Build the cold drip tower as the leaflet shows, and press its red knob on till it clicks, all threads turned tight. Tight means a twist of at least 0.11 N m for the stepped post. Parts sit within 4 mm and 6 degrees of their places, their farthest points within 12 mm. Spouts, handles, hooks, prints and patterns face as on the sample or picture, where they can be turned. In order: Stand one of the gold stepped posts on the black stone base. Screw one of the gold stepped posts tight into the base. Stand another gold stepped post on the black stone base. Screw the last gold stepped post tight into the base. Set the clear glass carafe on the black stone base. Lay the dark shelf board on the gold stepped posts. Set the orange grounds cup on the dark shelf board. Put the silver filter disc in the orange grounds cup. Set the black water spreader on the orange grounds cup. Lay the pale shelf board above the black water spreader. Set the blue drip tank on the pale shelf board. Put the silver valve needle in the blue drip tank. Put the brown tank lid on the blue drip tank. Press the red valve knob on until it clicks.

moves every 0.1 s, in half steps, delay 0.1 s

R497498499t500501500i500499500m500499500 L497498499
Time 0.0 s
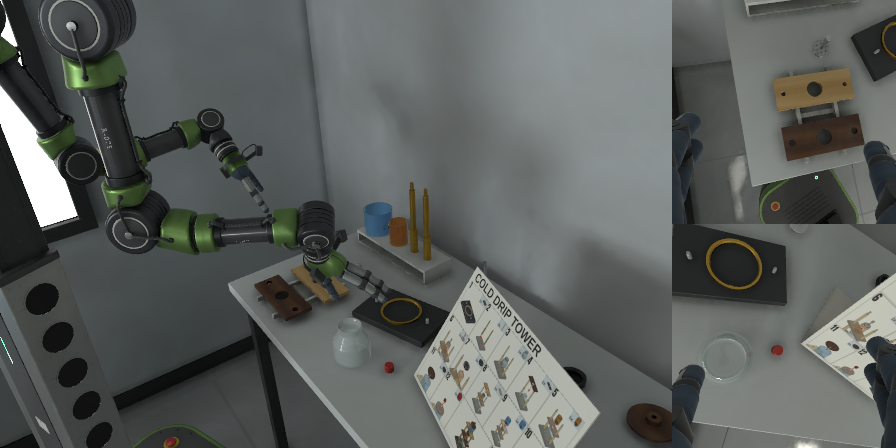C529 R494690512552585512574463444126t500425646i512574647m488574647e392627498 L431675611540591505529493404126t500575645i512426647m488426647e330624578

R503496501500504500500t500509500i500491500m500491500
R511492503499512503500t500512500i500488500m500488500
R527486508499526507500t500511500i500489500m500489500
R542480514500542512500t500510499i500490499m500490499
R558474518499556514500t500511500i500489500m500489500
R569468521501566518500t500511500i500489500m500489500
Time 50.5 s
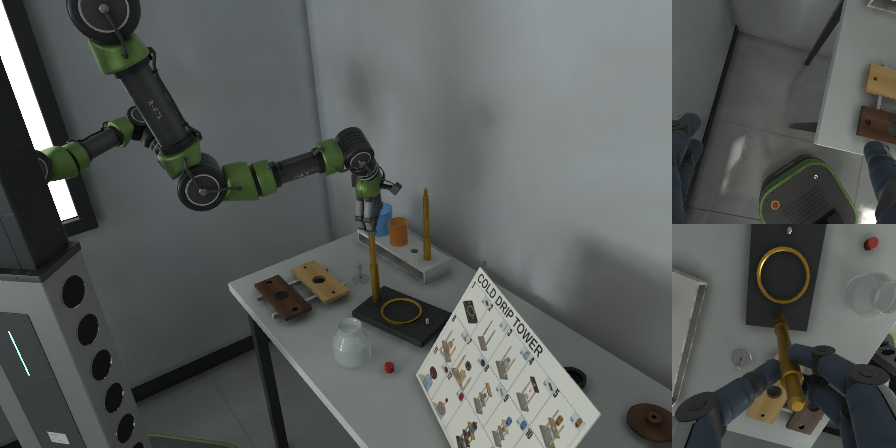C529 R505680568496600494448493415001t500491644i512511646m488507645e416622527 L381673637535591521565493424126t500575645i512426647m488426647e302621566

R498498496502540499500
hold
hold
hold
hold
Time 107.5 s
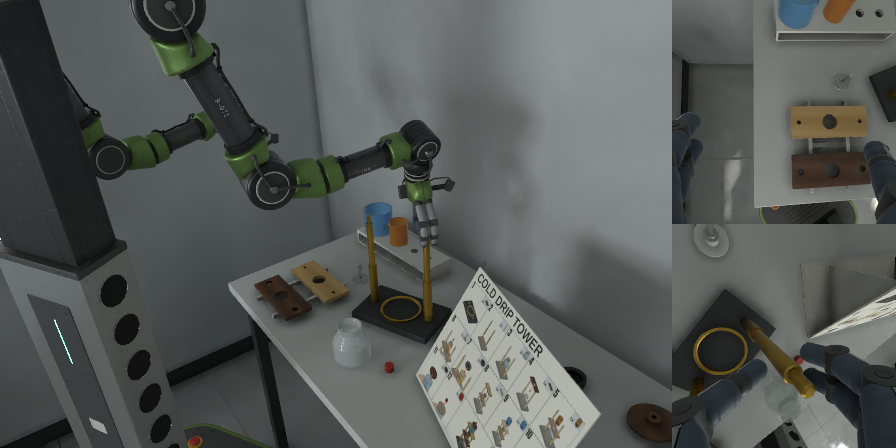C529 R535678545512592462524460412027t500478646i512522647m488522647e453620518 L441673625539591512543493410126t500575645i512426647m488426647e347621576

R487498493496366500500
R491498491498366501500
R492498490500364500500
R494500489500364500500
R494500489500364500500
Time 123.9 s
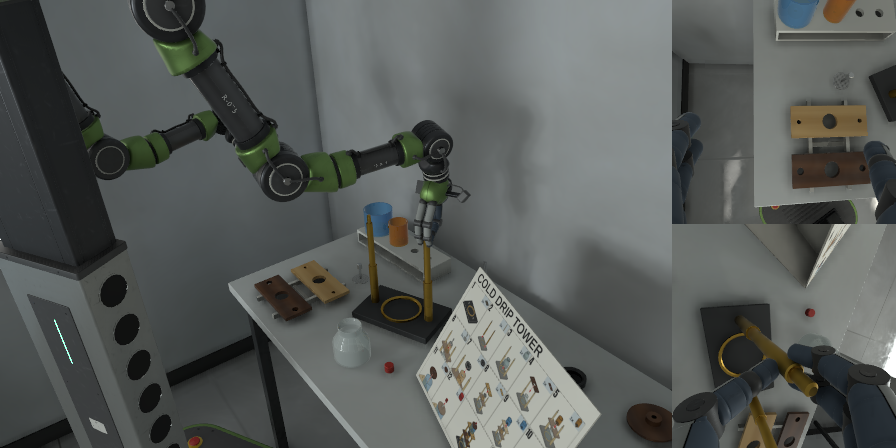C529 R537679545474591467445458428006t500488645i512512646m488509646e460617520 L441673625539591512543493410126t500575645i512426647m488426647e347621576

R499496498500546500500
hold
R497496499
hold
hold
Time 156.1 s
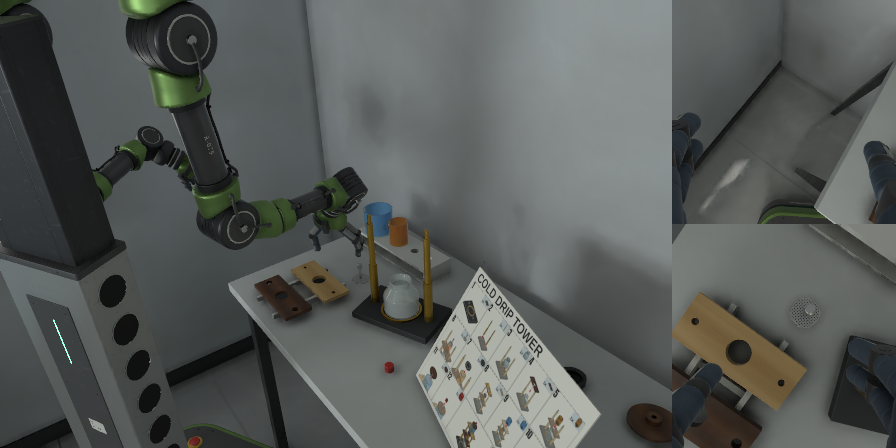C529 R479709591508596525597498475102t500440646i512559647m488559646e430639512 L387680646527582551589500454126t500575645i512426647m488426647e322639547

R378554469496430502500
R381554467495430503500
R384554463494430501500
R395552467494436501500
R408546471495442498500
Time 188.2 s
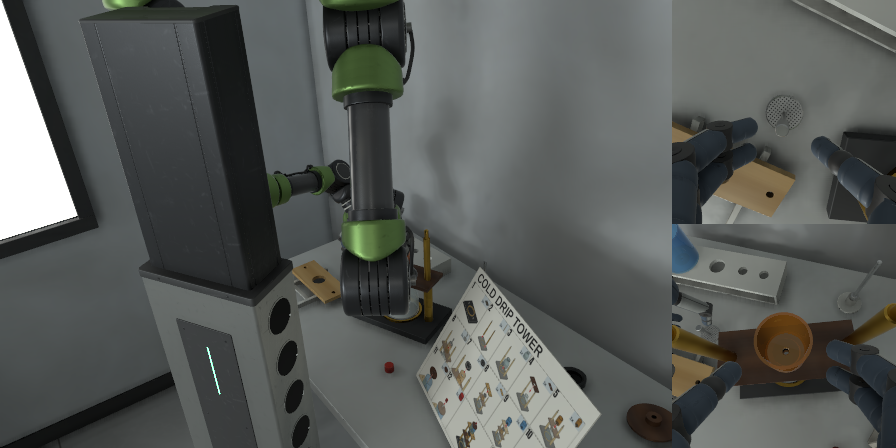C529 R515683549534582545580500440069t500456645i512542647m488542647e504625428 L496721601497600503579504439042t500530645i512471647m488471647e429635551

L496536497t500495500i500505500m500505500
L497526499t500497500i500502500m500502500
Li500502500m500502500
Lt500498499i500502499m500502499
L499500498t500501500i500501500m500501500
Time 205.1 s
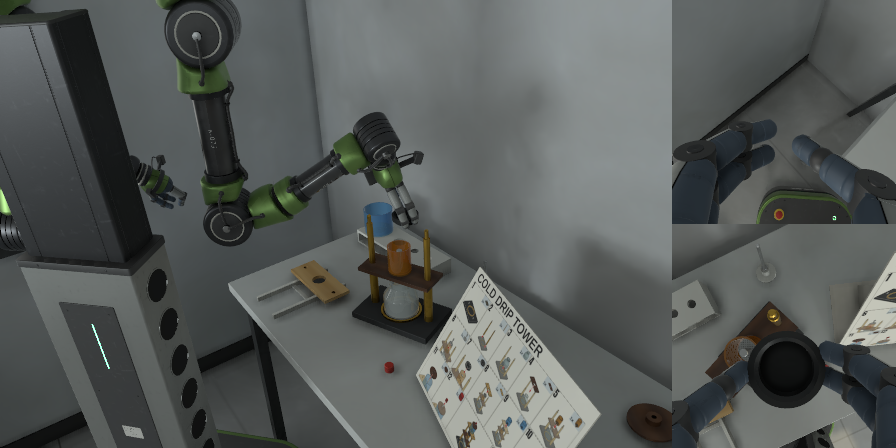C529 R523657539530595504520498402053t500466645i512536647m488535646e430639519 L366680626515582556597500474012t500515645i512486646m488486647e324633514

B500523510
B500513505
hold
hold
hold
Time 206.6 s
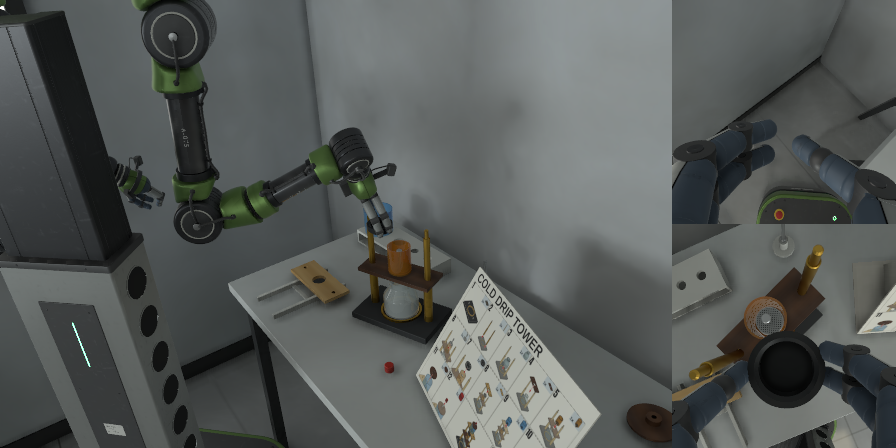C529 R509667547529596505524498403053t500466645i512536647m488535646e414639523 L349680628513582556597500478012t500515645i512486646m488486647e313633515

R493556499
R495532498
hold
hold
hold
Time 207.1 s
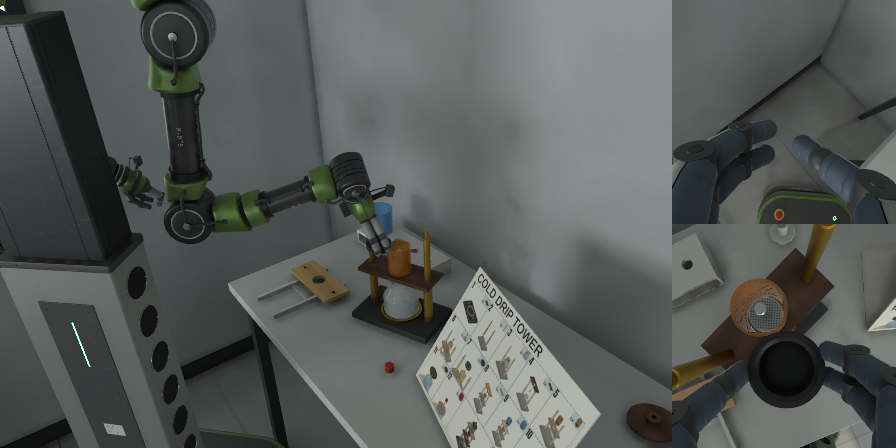C529 R507680547529596505523498403053t500466645i512536647m488535646e410638523 L349680628513582556597500478012t500515645i512486646m488486647e313633515

hold
R511500508
R523502517
R541504530501500502500
R553506537
R556504540
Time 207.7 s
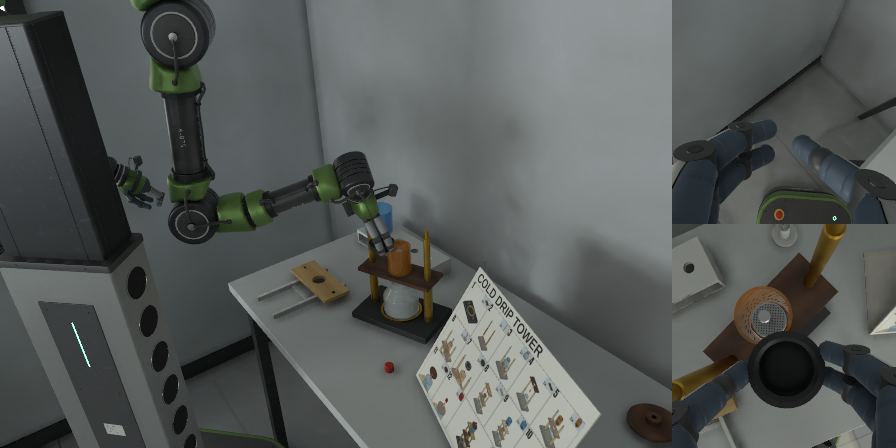C529 R510680549529596505523498403053t500466645i512536647m488535646e413639522 L349680628513582556597500478012t500515645i512486646m488486647e313633515

R550506536
R534508525
R518512513
R506512503
R500514500
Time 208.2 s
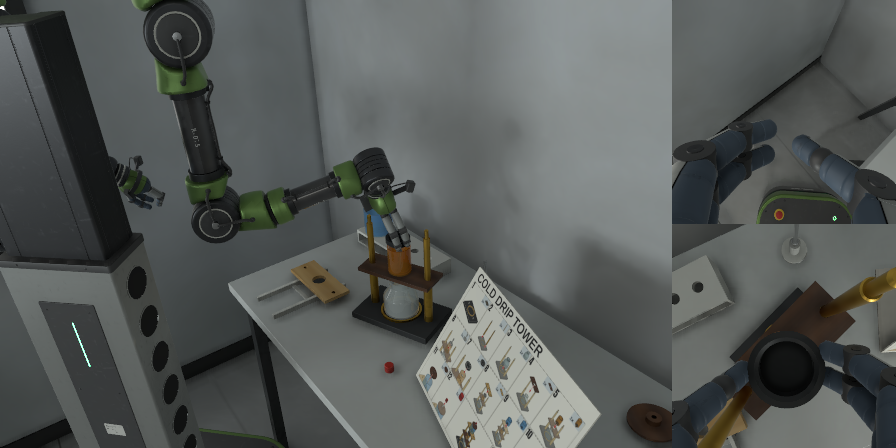C529 R520682556528596505523498403053t500466645i512536647m488535646e423639523 L349680628513582556597500478012t500515645i512486646m488486647e313633515

R498512501
R497512499
R497512499
R499510498
hold
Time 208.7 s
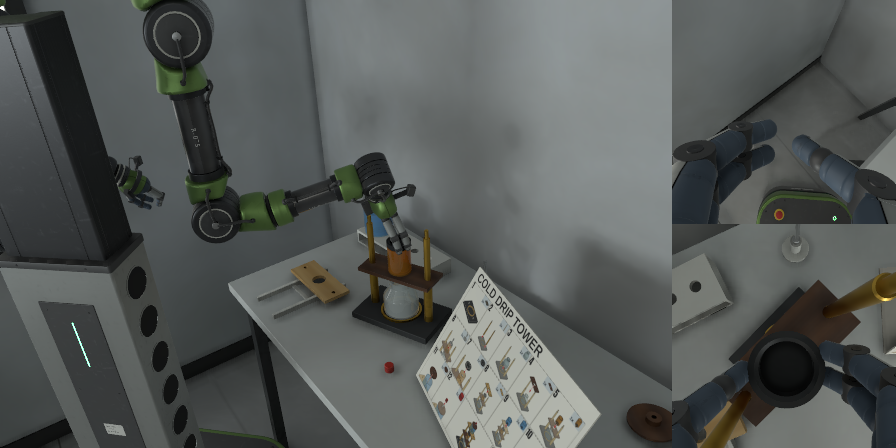C529 R520685556528596505523499403053t500466645i512536647m488535646e423639523 L349680628513582556597500478012t500515645i512486646m488486647e313633515

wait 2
Rt500504499i500495499m500496499
Rt500501500i500499500m500499500
Rt500498500i500502500m500502500
Rt500498500i500503500m500503500
Rt500496500i500504500m500504500
Rt500491500i500507500m500508500
Rt500492500i500505500m500506500
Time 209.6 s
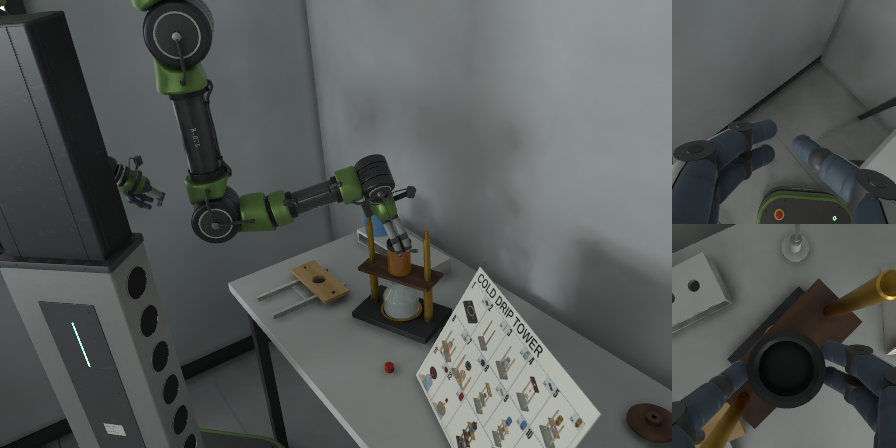C529 R520686556528596505523499403058t500463645i512538647m488538646e423639523 L349680628513582556597500478012t500515645i512486646m488486647e313634515

hold
hold
Ri500501500
R497492499
R497476499
R497456504500496500500t500492500i500508500m500508500
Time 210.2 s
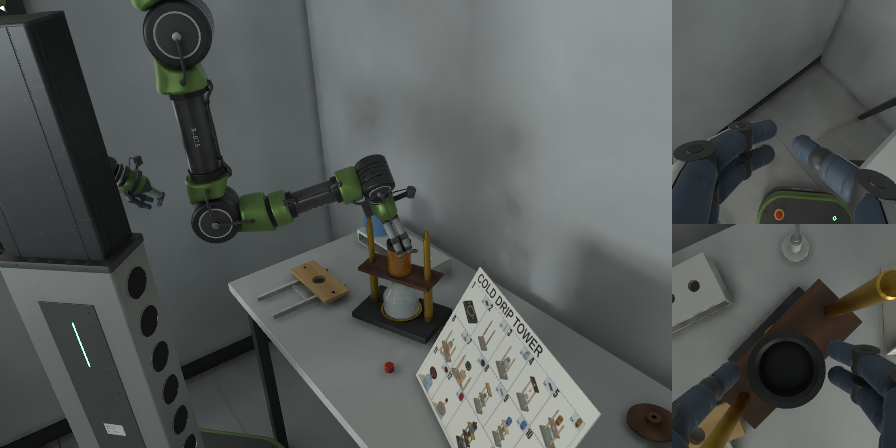C529 R520686556528596505523499403071t500456645i512543647m488543646e423639523 L349680628513582556597500478012t500515645i512486646m488486647e313633515

R496434509500492500500t500484500i500516500m500516500
R491432525502484499500
R485448547501472497500
R477472565503460496500
R473492575503454496500m500501500
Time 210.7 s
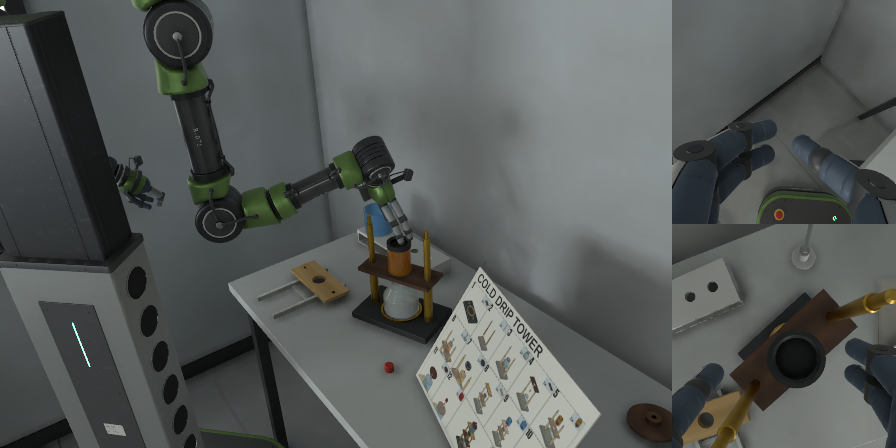C529 R519675560528596508531499405100t500441645i512558647m488558647e425640523 L349680628513582556597500478012t500515645i512486646m488486647e313633515

R469506576503452496500
R465516574503450496500
R464526572504450495500
R462534569505450497500
R462540564504452498500
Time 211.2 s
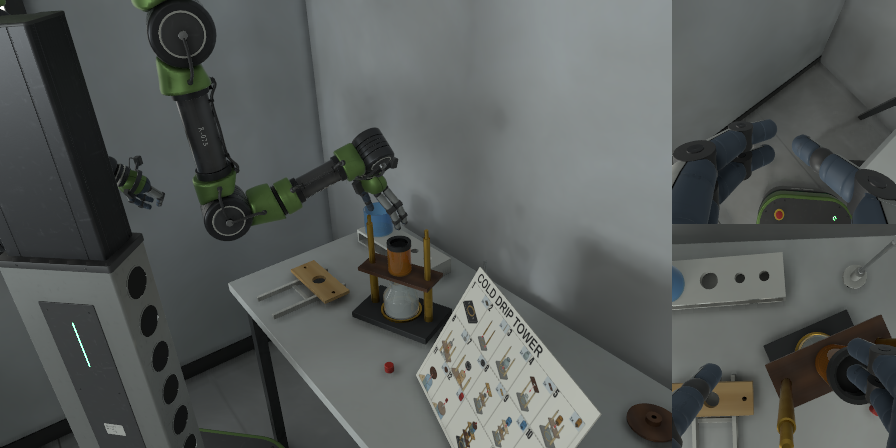C529 R513676575527595518560498420102t500440645i512559647m488559646e428639524 L349680628513582556597500478012t500515645i512486646m488486647e313633515

R459544559503452501500
R456550554503450501500
R456554549503450501500
R455558543502450499500
R452562538500452500500
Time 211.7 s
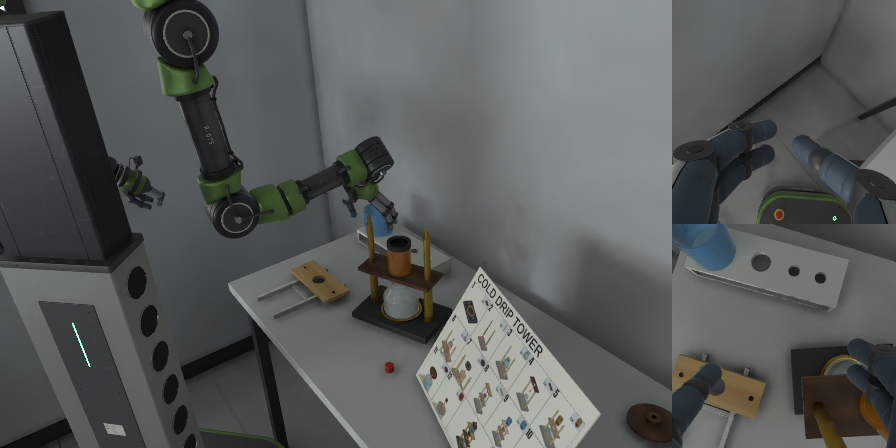C529 R505686588519594528584499446102t500440645i512559647m488559646e431639526 L349680628513582556597500478012t500515645i512486646m488486647e313633515

R452564533498452501500
R450564530498450501500
R447564524496450502500
R445566521496450502500
R444566515496452502500
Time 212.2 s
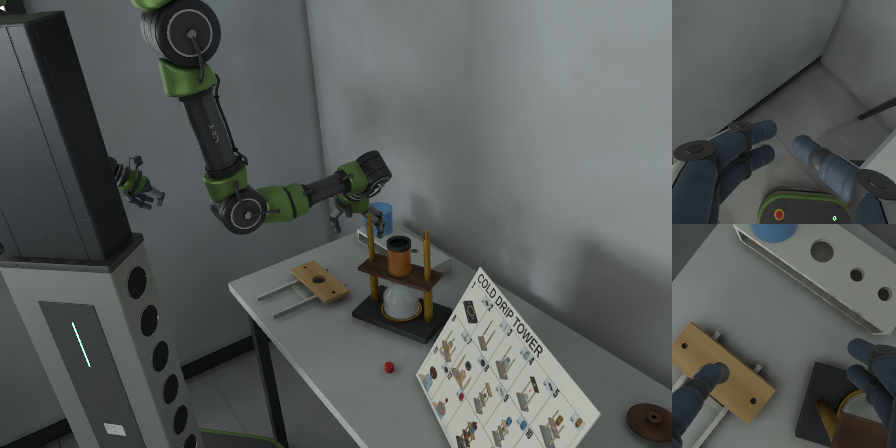C529 R495699595508594532598499478102t500440645i512559647m488559646e434639529 L349680628513582556597500478012t500515645i512486646m488486647e313633515

R443564513494452501500
R440564508493452499500
R440562503493452499500
R438562500493452499500
R436560496493452499500
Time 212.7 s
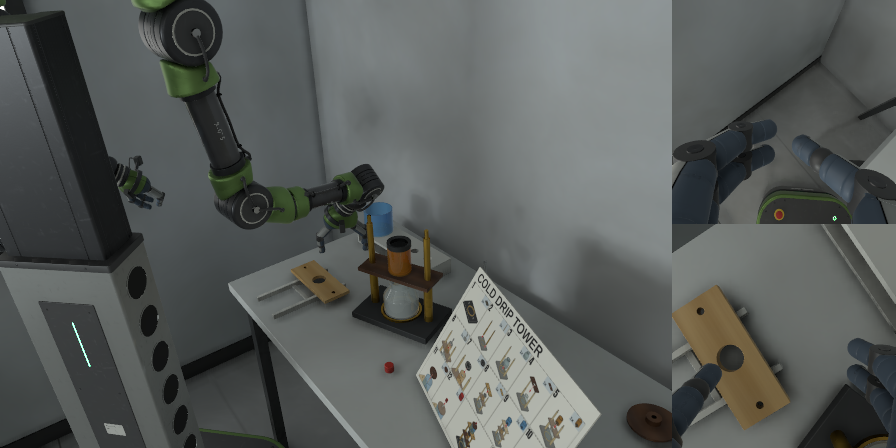C529 R483713598497596529599499512102t500440645i512559647m488559646e437638532 L349680628513582556597500478012t500515645i512486646m488486647e313633515

R434558493492452498500
R432556489491452496500
R440548490491456496500
R450538491494464497500
R467524493495476498500
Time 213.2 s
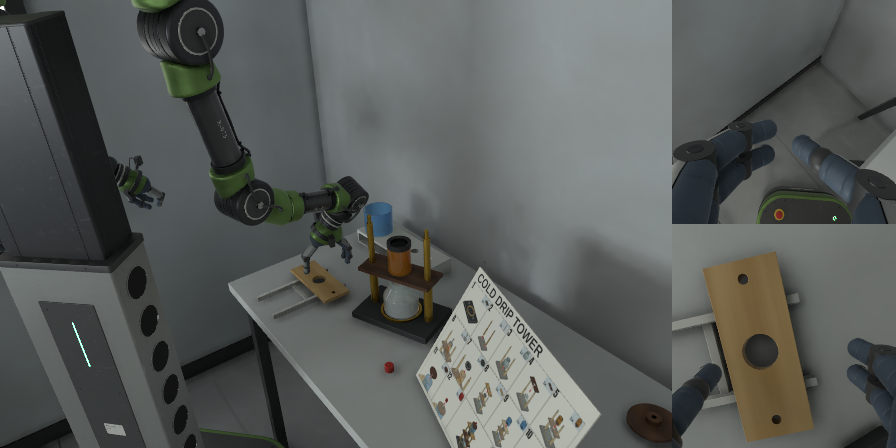C529 R472724597491597522591499541102t500440645i512559647m488559646e436638535 L349680628513582556598500478012t500515645i512486646m488486647e313633515

R481512494
hold
hold
hold
R496510497
R495522498t500504500i500496500m500496500
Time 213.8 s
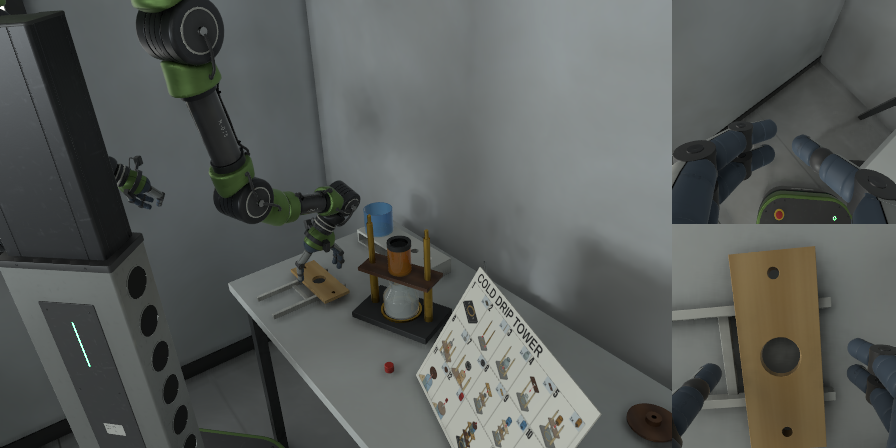C529 R466728596489598517585500553102t500440645i512559647m488559646e436638536 L349680628513582556597500478012t500515645i512486646m488486647e313633515

R495532498t500507501i500496501m500495501
R496536500t500504500i500497500m500496500
R497534499t500508501i500495501m500494501
R497528499t500499500i500499500m500499500
Rm500501500
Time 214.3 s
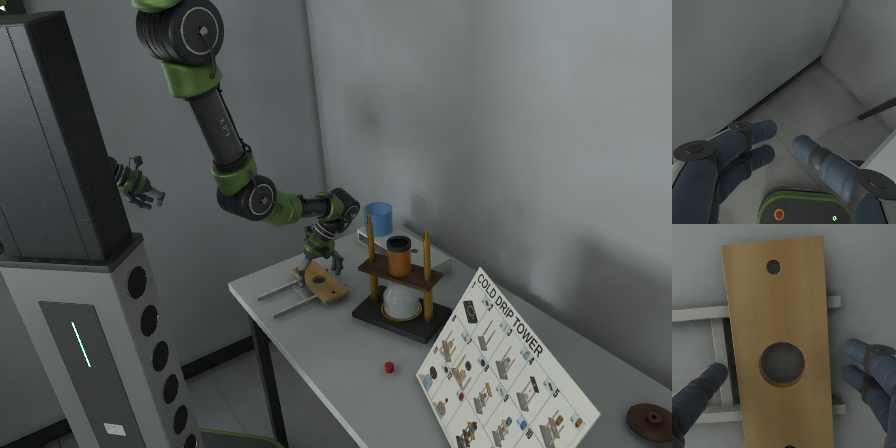C529 R465734597489598517585500553092t500446646i512555647m488554647e438637539 L349680628513582556597500478012t500515645i512486646m488486647e313633515

Ri500501499
R498502496
Rt500504500i500497500m500497500
Ri500495500m500496500
Ri500495500m500496500
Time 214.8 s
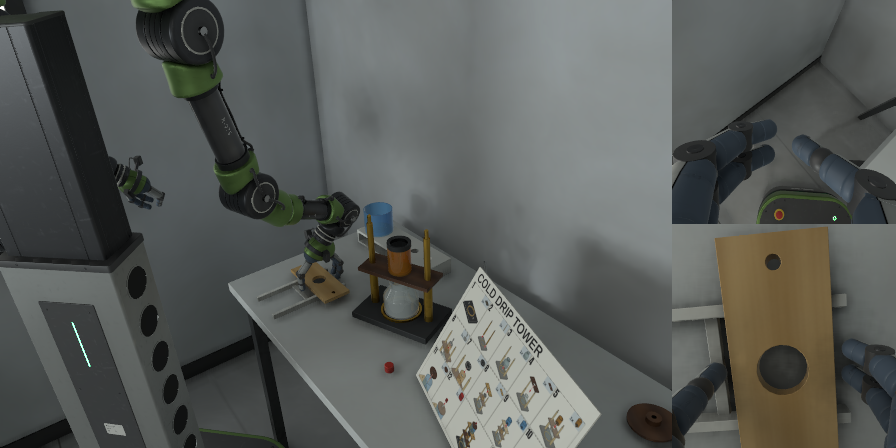C529 R465736596489598517585500553093t500445646i512554647m488555647e439637540 L349680628513582556597500478012t500515645i512486646m488486647e313633515

Rt500504500i500495500m500496500
Rt500504500i500495500m500496500
Rt500504500i500495500m500496500
Rt500505500i500495500m500496500
Ri500495500m500495500
Rt500499500i500501500m500495500
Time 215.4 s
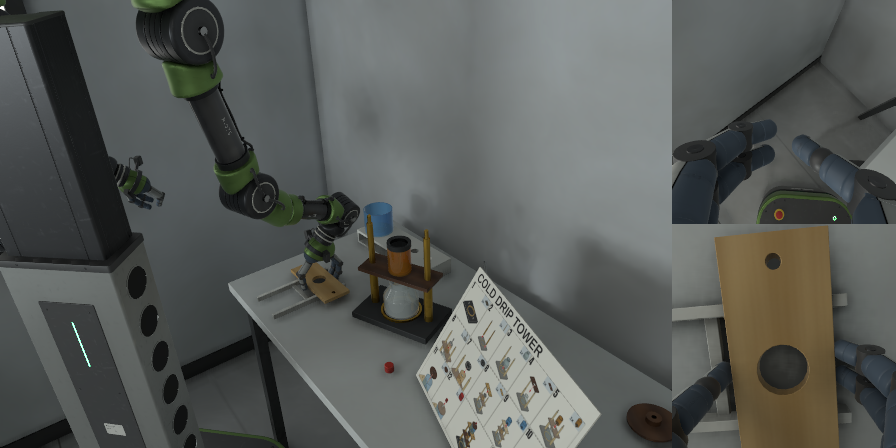C529 R465736596489598517585500553078t500452646i512546647m488547647e439637540 L349680628513582556597500478012t500515645i512486646m488486647e313633515

Rt500501500i500499500m500499500
Rt500510500i500493500m500494500
Rt500520498i500486499m500488499
Rt500525496i500482498m500483498
Ri500481498m500482498
Rt500523497i500479498m500480498
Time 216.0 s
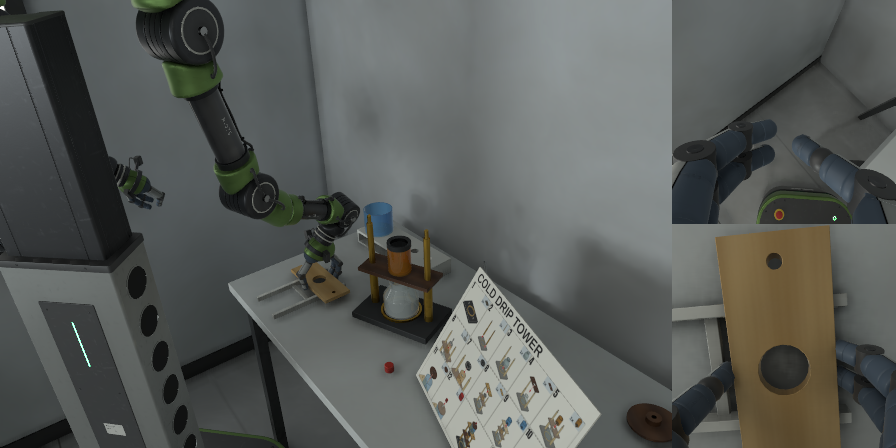C529 R465736596489598517585500553075t500454645i512546647m488546647e439637540 L349680628513582556597500478012t500515645i512486646m488486647e313633515

hold
Rt500523497
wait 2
R499486498
R499470498502502499500
R498444501502506499500
R499426503500514500500
R502420508500526500500
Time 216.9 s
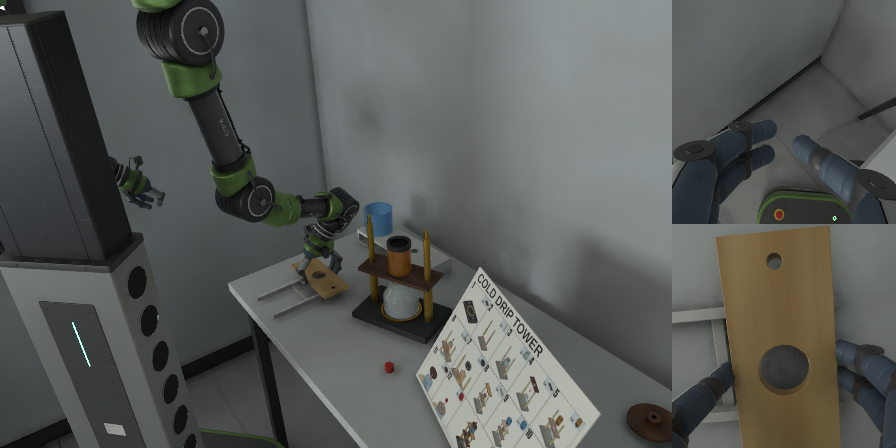C529 R465731597490598518586499552074t500455645i512546647m488546647e437638537 L349680628513582556597500478012t500515645i512486646m488486647e313633515

R503424510501536502500
R504430511501544502500
R506430511501548502500
R507430508500548500500
R510430506500548500500
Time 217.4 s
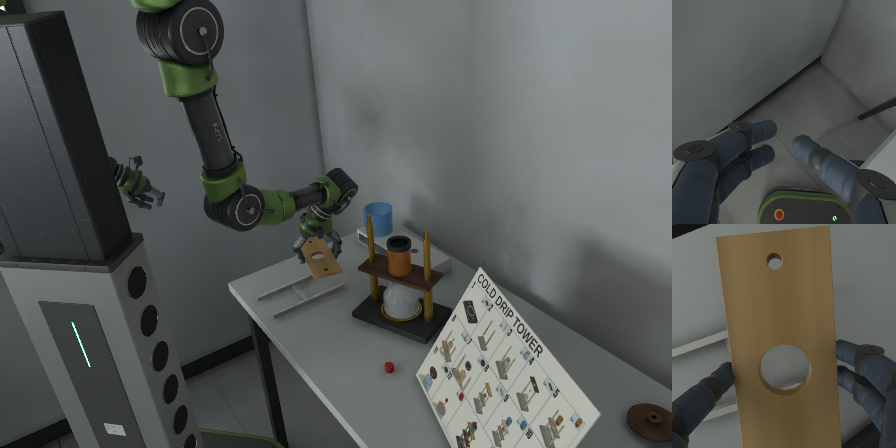C529 R466716599494598520596500527074t500455645i512546647m488546647e432639531 L349680628513582556597500478012t500515645i512486646m488486647e313633515

R511432503500548500500
R514432501501550502500
R517432498501550502500
R519432494500550500500
R519434489500548500500
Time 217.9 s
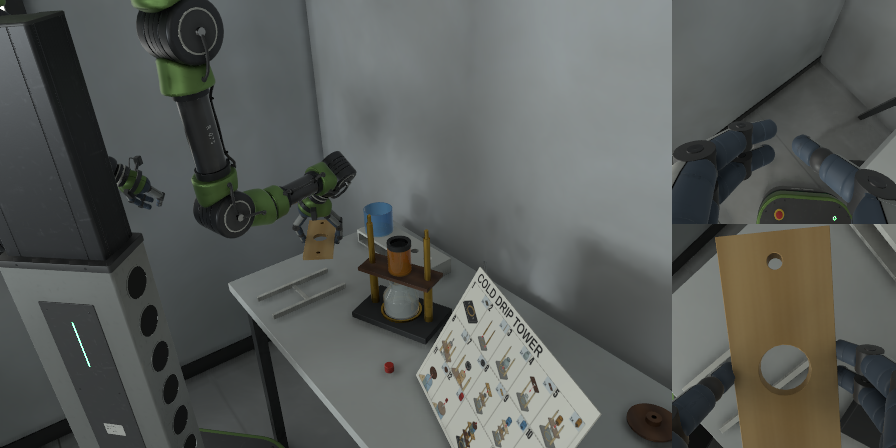C529 R469704600501598521600500496074t500455645i512546647m488546647e427639525 L349680628513582556597500478012t500515645i512486646m488486647e313633515

R522434486500548500500
R524434482502548499500
R528434480502548499500
R529436477502550499500
R530438472500550500500
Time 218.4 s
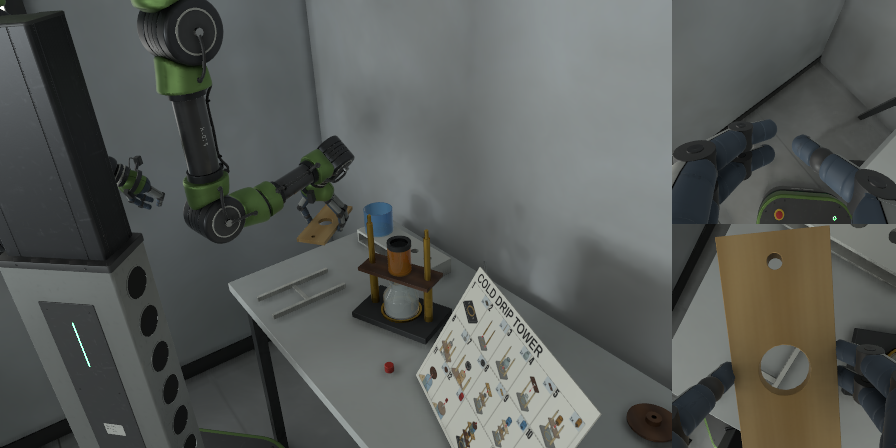C529 R474691597508598520593500462074t500455645i512546647m488546647e423639521 L349680628513582556597500478012t500515645i512486646m488486647e313633515

R531440469500550500500
R532442467500548500500
R534444463500548500500
R537446459500548500500
R538450454500548500500
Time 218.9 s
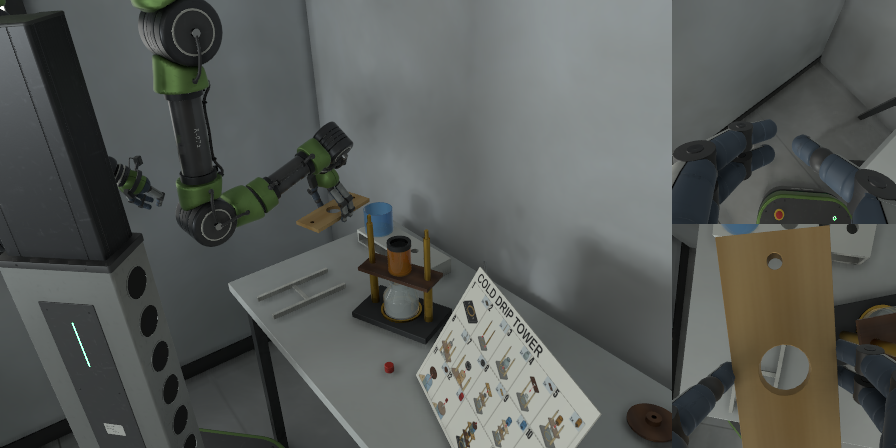C529 R481677590514598516572501430074t500455645i512546647m488546647e419639518 L349680628513582556597500478012t500515645i512486646m488486647e313633515

R539452451499550498500
R539456447499550498500
R540458444500550500500
R541462441500548500500
R541466438500548500500
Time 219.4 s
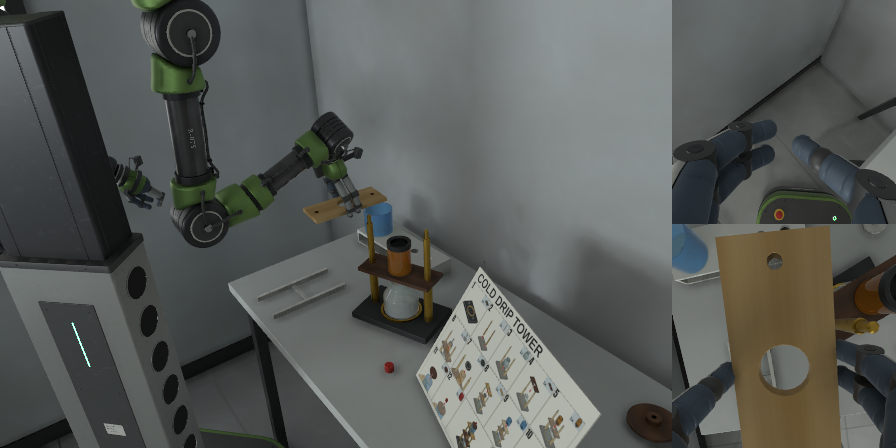C529 R489669581519598510547500412074t500455645i512546647m488546647e415639518 L349680628513582556597500478012t500515645i512486646m488486647e313633515

R542470436499548498500
R545474432497550499500
R543478428497550499500
R544484426500550500500
R544488426500548500500
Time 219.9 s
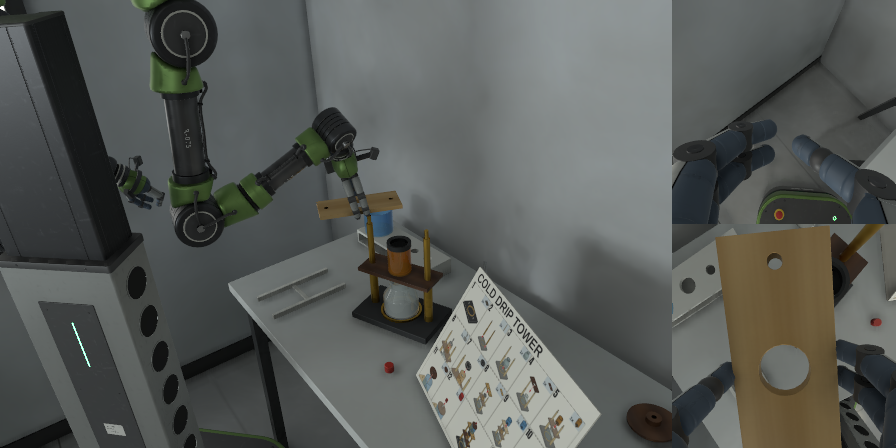C529 R499663566521598502510500401074t500455645i512546647m488546647e414639519 L349680628513582556597500478012t500515645i512486646m488486647e313633515

R544492423500548500500
R546496422499548498500
R545502420499550498500
R544508419497550499500
R542512420498550501500
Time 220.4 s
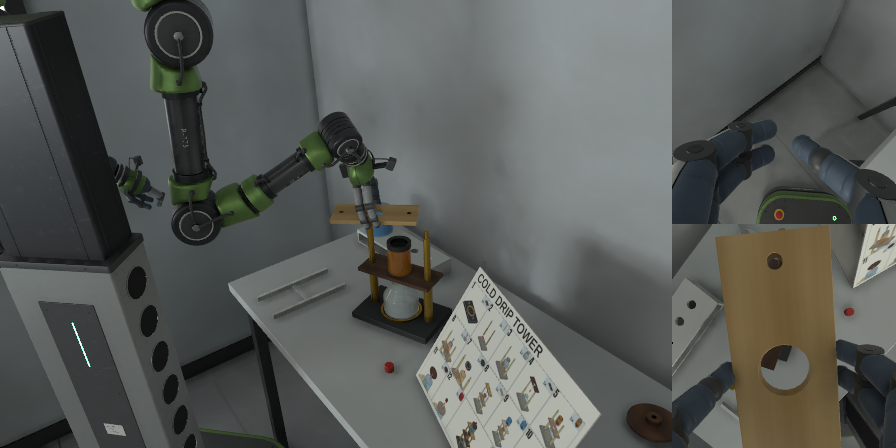C529 R507662552520598496479500402074t500455645i512546647m488546647e413639521 L349680628513582556597500478012t500515645i512486646m488486647e313633515

R542514420498548501500
R542516422499546498500
R534514433499540498500
R527510449499530498500
R515506469499518498500
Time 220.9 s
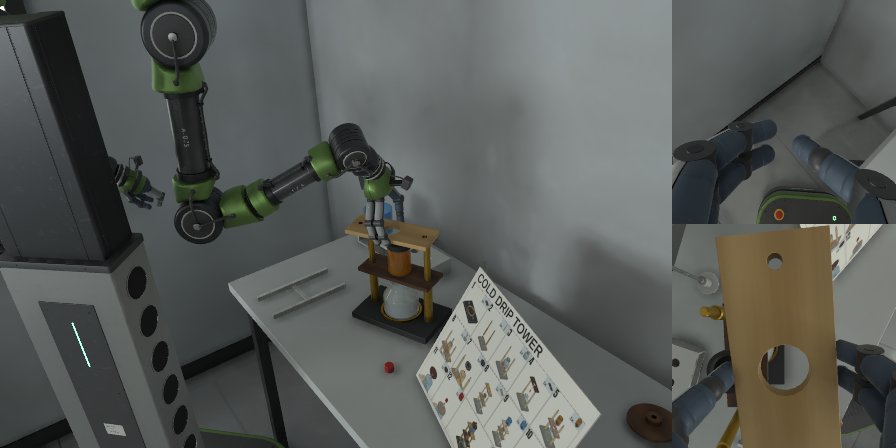C529 R516665535517598489446500416074t500455645i512546647m488546647e415639523 L349680628513582556597500478012t500515645i512486646m488486647e313633515

R507502484
hold
hold
hold
R499498514
R501498531
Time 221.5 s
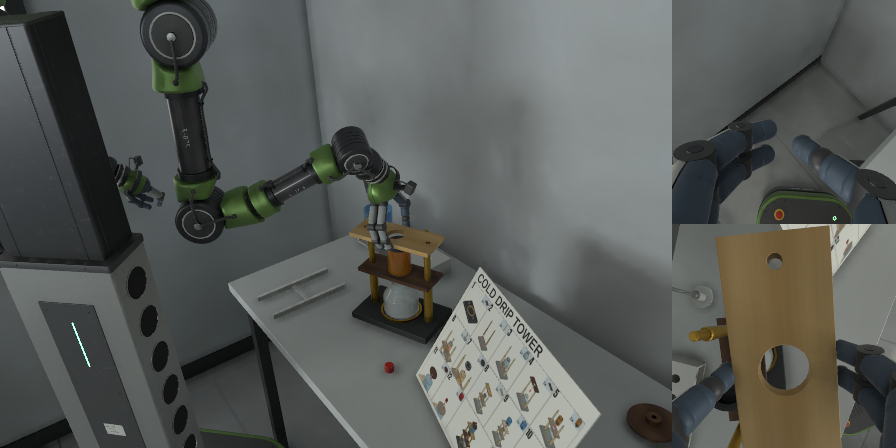C529 R518666532517598488442500419074t500455645i512546647m488546647e416639523 L349680628513582556597500478012t500515645i512486646m488486647e313633515

R503500555500502500500
R506500572
R505500584
R504500587
R503500580500500500500
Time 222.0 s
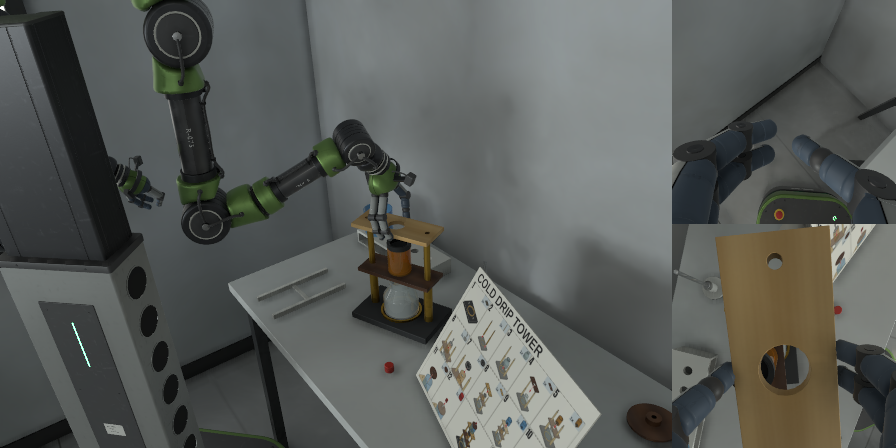C529 R519666545517598487441499419074t500455645i512546647m488546647e418639522 L349680628513582556597500478012t500515645i512486646m488486647e313633515

R504502569
R503506546
R500510525
R499512510
R498514501
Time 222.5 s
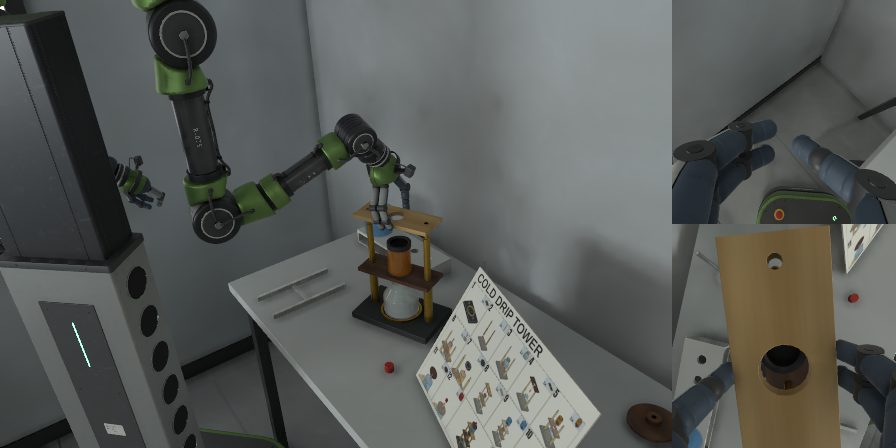C529 R520667556517598487441499419074t500455645i512546647m488546647e422639522 L349680628513582556597500478012t500515645i512486646m488486647e313633515

R497516499
R499520498
R499522498
R499526498
R497522499
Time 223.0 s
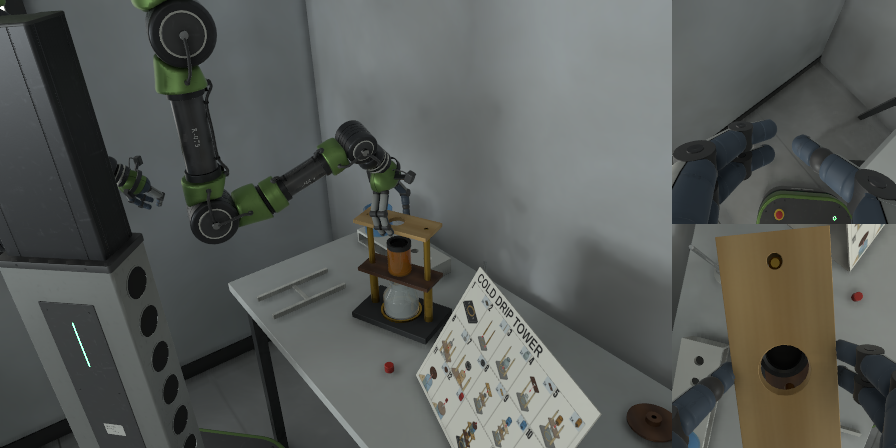C529 R520672556517598487441499419074t500455645i512546647m488546647e421639522 L349680628513582556597500478012t500515645i512486646m488486647e313633515

R497518499
hold
hold
R499500498
hold
hold
